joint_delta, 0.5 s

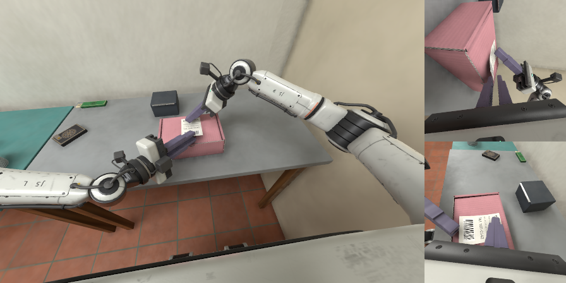R joints 70 26 -65 82 -93 63 -27, 574 20 97, 19 65 -74, 96 -28 0, 0. L joints 87 47 -125 130 -36 -45 37, 470 18 106, 70 -68 -22, 30 1 95, 13. Torso joints 301. Base. Camera 145 -11 465, 63 -9 -77, -14 -99 0

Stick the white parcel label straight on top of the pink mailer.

R500498497495499504499500 L562584539522548610485540
